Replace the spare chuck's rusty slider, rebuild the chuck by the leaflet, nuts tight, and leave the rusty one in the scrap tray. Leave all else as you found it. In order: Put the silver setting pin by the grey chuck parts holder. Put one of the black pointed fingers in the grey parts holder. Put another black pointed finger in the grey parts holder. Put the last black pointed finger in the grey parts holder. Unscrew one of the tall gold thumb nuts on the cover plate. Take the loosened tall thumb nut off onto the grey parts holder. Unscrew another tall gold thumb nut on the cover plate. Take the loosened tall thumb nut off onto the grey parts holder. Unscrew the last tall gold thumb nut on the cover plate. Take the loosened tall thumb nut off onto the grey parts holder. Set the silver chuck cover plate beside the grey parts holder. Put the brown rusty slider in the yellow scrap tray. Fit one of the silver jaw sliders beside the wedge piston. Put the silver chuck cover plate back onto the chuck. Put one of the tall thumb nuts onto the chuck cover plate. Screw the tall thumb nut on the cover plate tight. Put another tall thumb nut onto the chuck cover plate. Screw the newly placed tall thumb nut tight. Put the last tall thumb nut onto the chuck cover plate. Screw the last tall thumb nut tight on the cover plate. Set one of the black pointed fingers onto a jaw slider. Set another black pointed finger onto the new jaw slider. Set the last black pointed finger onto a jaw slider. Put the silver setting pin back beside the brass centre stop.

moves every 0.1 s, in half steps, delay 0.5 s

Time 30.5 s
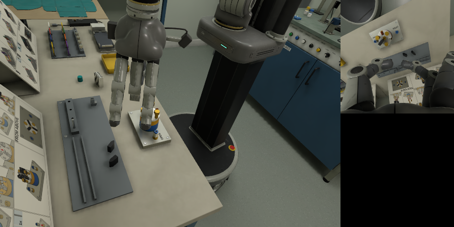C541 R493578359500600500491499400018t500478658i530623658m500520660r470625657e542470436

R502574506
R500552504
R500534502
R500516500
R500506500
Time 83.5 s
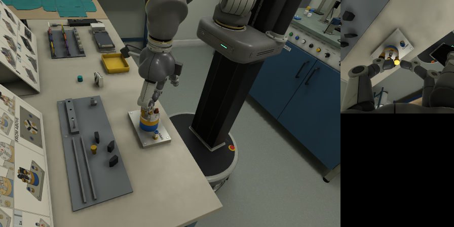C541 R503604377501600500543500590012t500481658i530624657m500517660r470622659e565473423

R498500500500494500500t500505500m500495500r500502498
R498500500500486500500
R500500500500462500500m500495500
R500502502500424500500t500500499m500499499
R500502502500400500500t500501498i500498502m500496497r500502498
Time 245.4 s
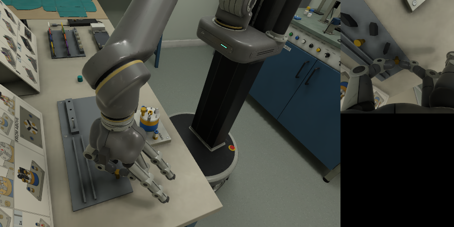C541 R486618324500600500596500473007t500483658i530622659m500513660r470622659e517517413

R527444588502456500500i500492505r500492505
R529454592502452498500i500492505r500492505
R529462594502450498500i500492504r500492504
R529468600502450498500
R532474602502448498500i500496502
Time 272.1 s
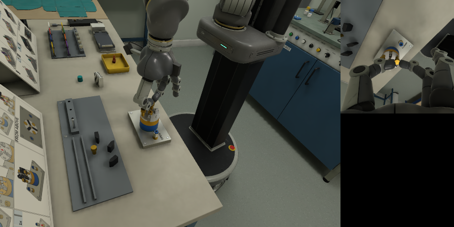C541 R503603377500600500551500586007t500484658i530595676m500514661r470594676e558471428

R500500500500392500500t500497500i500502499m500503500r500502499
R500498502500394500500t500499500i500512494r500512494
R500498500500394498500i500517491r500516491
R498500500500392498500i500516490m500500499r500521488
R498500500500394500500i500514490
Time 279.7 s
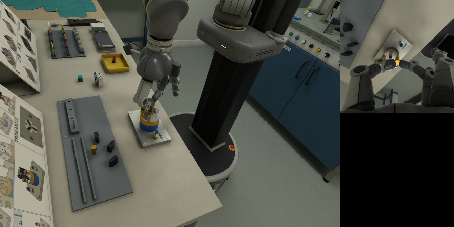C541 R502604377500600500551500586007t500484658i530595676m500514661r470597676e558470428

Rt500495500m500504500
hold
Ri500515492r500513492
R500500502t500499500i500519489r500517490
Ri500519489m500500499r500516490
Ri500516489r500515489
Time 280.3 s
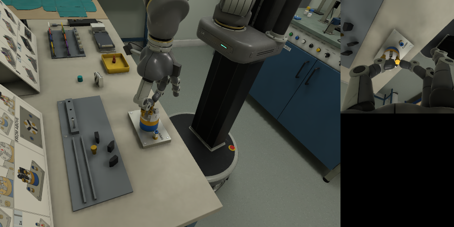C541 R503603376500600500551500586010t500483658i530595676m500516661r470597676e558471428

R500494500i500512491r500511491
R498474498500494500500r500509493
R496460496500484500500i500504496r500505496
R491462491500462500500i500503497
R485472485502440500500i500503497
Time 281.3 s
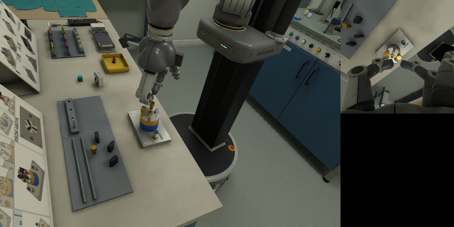C541 R501596375500600500530500595015t500479658i530621660m500518660r470625657e558468432

R480504479498418498500
R480506479500418500500
R480508479500416500500
R478510480498416500500
R478510480498418500500
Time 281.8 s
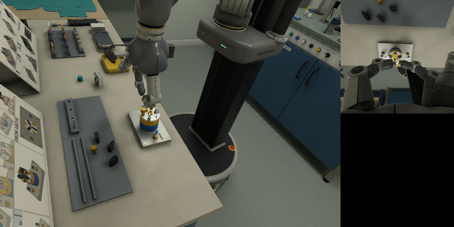C541 R496594369499600500453499588015t500479658i530625657m500518660r470624657e550470432

R480510479500418500500
R480512479500416500500
R478512480498416500500
R479512482498418500500
R480514479500416500500
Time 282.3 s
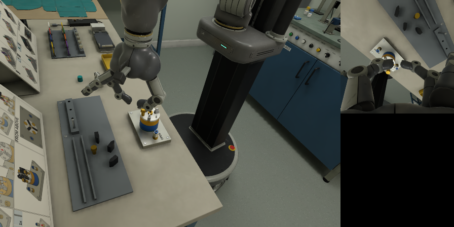C541 R490597363500600500403500526015t500479658i530625657m500518660r470624657e541475431

R480514477500416500500
R480514479500418500500
R481514481500418500500
R480516479498416500500
R478518480498416500500
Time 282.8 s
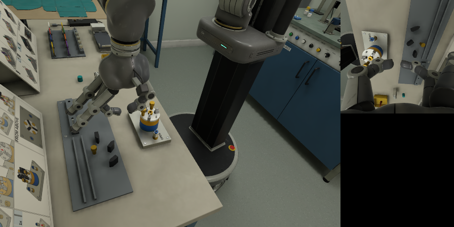C541 R484600358500600500415500447015t500479658i530625657m500518660r470624657e531481430

R478516480500416500500
R480516479500416500500
R480518479500416500500
R480518479498418500500
R480518477498418500500
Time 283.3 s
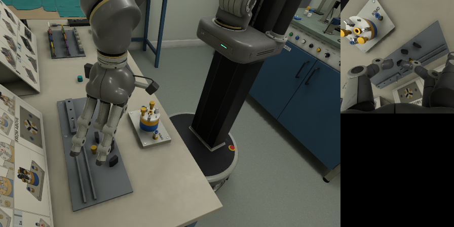C541 R479604352500600500481500402015t500479658i530625657m500518660r470624657e522489429

R478518480500418502500
R480520479500420502500
R483518481500428500500
R487512487498448500500
R491508493498468500500
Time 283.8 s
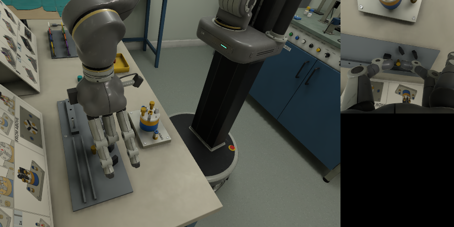C541 R473609346501600500559500419015t500479658i530625657m500518660r470624657e514499427

hold
hold
hold
hold
hold
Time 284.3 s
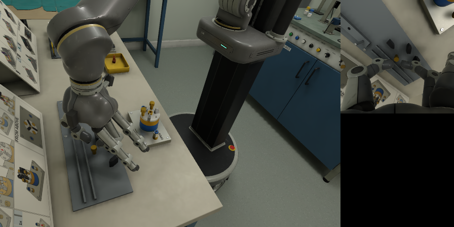C541 R468614341500600500595500470015t500479658i530625657m500518660r470624657e509509424

R500512500
R500524502
R500522502500498500500
R500510500
R500502500
hold
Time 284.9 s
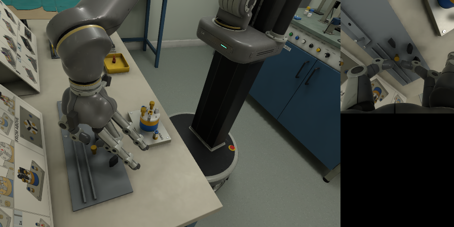C541 R468614341500600500596500473015t500479658i530625657m500518660r470624657e509510424

hold
hold
hold
Rt500505500m500495500
hold
Rt500505500m500495500
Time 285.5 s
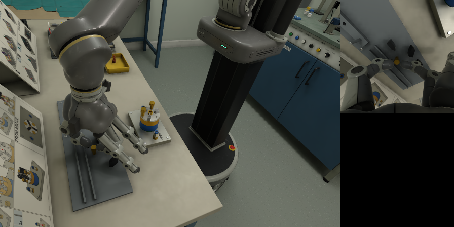C541 R468618341500600500597500474015t500479658i530625657m500518660r470624657e508512423

Rt500504500m500495500
Rt500499500m500499500
Rt500501498i500498502m500496498r500499501
Rt500503497i500493506m500494496r500496504
Rt500504497m500493496r500491507
R502488502i500492506r500491507
R504466502500498500500t500505497i500492506m500492496r500492506e501482510
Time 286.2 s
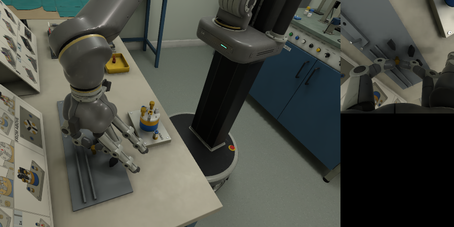C541 R468618341500600500597500474007t500483659i530625657m500514661r470624657e508512423

R515444511500490500500i500492506r500492506e504460522
R534432526500474500500i500492505r500492505e509436535
R553434538500460500500i500492505r500492505
R568446547502450500500i500492505r500492505
R576460553502444500500i500492505r500492505
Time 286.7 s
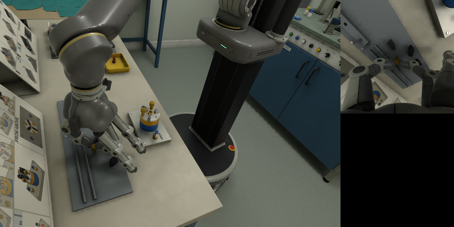C541 R468616341500600500597500474007t500483658i530617663m500513660r470616664e509511424

R580472554502442498500i500492505r500493504
R582480556502440498500
R582488558502438498500
R576492553502444498500
R561498542500456498500
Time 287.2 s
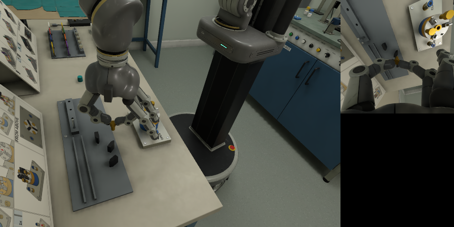C541 R481600350499600500600501508007t500483658i530605671m500513660r470604672e512494434

R540506527500472498500
R519518513502486498500
R506522502
R500522500
R500514500
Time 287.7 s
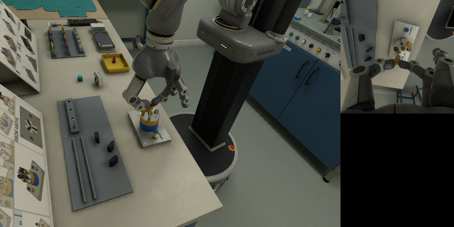C541 R503596365499600500580501559007t500483658i530598675m500513660r470599675e518478448

hold
hold
R498500500
hold
hold
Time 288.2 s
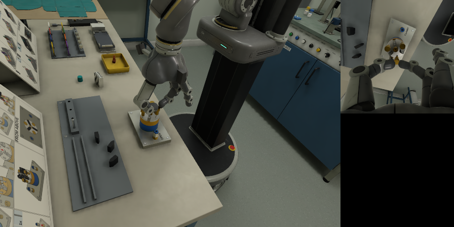C541 R507600368500600500574500567007t500483658i530598675m500513660r470599675e518477450

hold
R500504502
R500508502
R500510500
R500510500
R500506500500508500500
R500502500500522500500
R500502500500556500500
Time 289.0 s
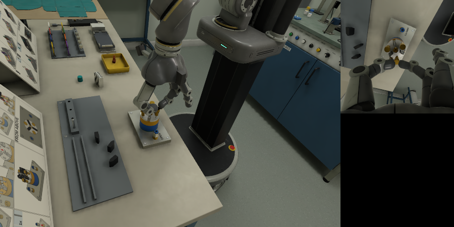C541 R507601368500600500574500567007t500483658i530598675m500513660r470599675e518478449

R500502500500588500500
R500502498500600500500
R500502498500602500500
R500502498500604500500
R500502498500606500500
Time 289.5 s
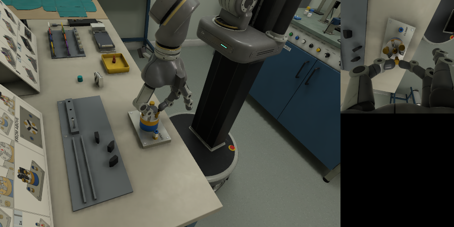C541 R507603368500600500579500561007t500483658i530598675m500513660r470599675e518478448

R498502498500606500500
R498502500500606500500
R498502500500608500500
R498502500500608500500
R498502500500606500500
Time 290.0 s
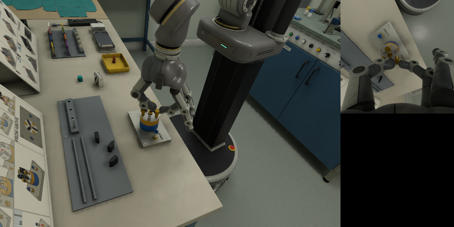C541 R507603367500600500596500472007t500483658i530598675m500513660r470599675e525475444

R498502500500606500500
R498502500500606500500
R498502500500608500500e519498489
R498502500500608500500
R498502500500606500500
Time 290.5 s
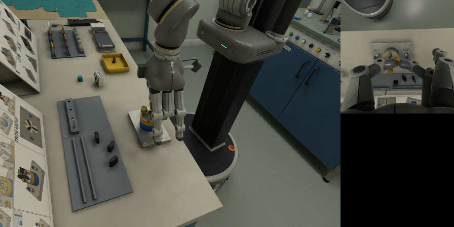C541 R507603367500600500524500403007t500483658i530598675m500513660r470599675e533473440

R500500500500606500500
R500500500500606500500
R500502500500606500500
R500500500500606500500
R500500500500606500500
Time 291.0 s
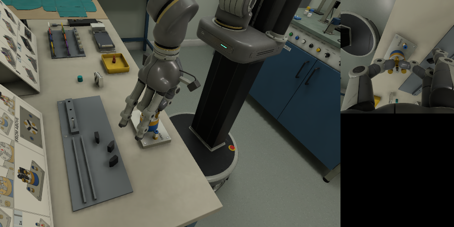C541 R507603367500600500428500431007t500483658i530598675m500513660r470599675e539471436

R500500500500606500500
R500500500502606500500
R500500500502606500500
R500500500500606502500
R500500500500608502500
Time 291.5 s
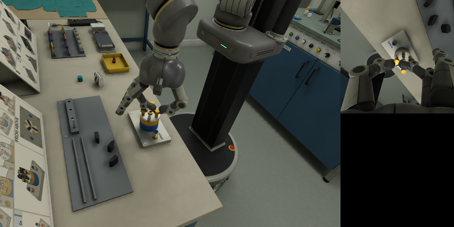C541 R506603368500600499404501527007t500483658i530598675m500513660r470599675e547471432

R500500498500606500500
R500500498500602500500
R500500498500570500500
R500500498502526500500
hold
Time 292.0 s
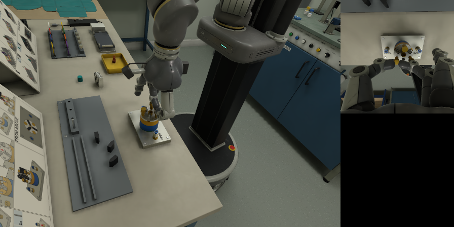C541 R507603368500600500474500597007t500483658i530598675m500513660r470599675e556472427

hold
R500500500500490500500t500503498m500495497r500499500
R498500500500474500500t500501500m500499500r500499500
R498502500500440500500t500499500m500501500r500501500
R498502500500408500500t500497500m500503500r500501500
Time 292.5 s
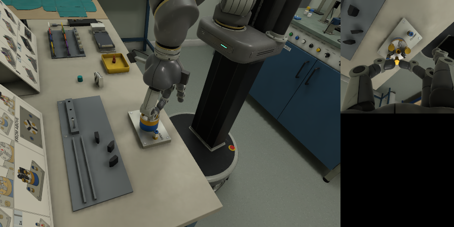C541 R507603368500600500546500589007t500483658i530598675m500513660r470599675e562474423

R498500500500394500500
R500500500500392500500
R500500500500392498500i500511494m500502500r500510494
R500500500500394498500i500518488m500501500r500518489
R498500500500394500500i500519487r500519487
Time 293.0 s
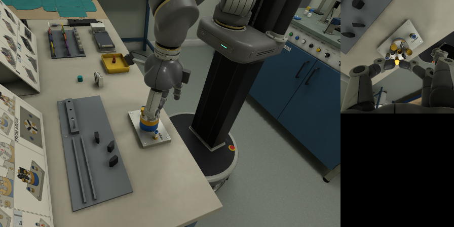C541 R507603368500600500524500597007t500483658i530598675m500514660r470598675e560473424

R500500500500394500500i500515488r500513491
R500500500500394498500i500510492r500510492
R500500500500394498500i500507495
R500500500500394498500r500504496
R500500500500394500500
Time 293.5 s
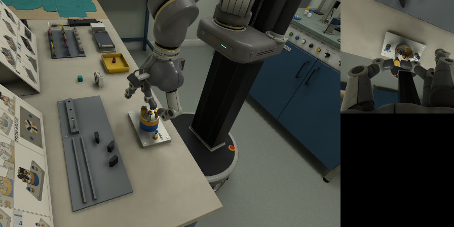C541 R506603368500600500428500570013t500480658i530607671m500517660r470607670e552471429

R500500500500394500500r500502498
R502500500500394498500r500503497
R500500500500394498500r500503497e465506519
R500500500500394500500r500505496
R500500500500394500500
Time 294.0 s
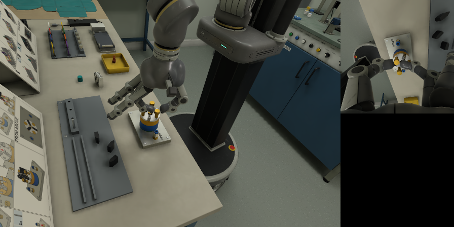C541 R507603367500600500404500473013t500480658i530624657m500517660r470623658e544471434

R502500500500394500500
R500500500500394500500r500503497
R500500500500394500500
R502500500500394500500
R502500500500394500500r500503497
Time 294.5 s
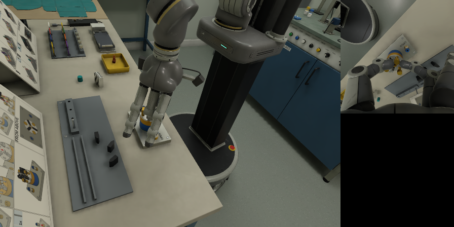C541 R507603367500600500475500403013t500480658i530624657m500517660r470621661e535472439

R500502502500394500500
R500502502500394500500
R500500500500396500500
R500500500500398500500
R498500502500398500500
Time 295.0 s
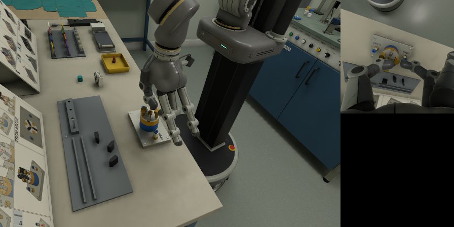C541 R507603367500600500571500429013t500480658i530624657m500517660r470622659e528474443

R498500502500402500500
R500500500500436500500
R502500500500476500500
R500500500
hold
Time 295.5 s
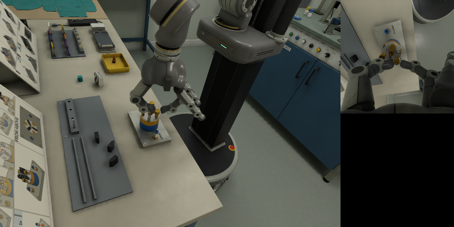C541 R507604367500600500597500524013t500480658i530624657m500517660r470622659e521477447

hold
hold
R500500500500510500500t500505500m500495500r500502498
R500500500500524500500
R500500500500556500500t500505500m500495500
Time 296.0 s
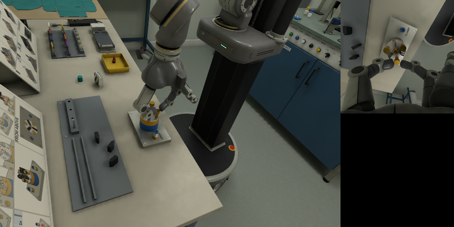C541 R507604368500600500574500568013t500480658i530624657m500517660r470622659e517479449

R500500500500586500500t500500499m500498499r500503497
R502500500500600500500t500501498i500498502m500495497r500502498
R500500498500602500500t500502497i500494505m500494496r500499501
R500500498500604500500t500503498i500493506r500498502
R500500498500606500500m500495498r500497502
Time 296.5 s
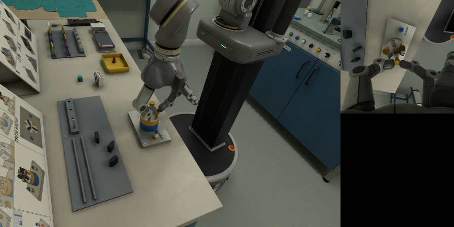C541 R507604368500600500580500560009t500483658i530624657m500515661r470622660e518478448

R498500500500606500500i500494505r500497502
R498500500500606500500r500498502e519494487
R500500500500606500500i500497502r500495504
R498502500500606500500i500499500
R500502500500606500500i500501499r500497502
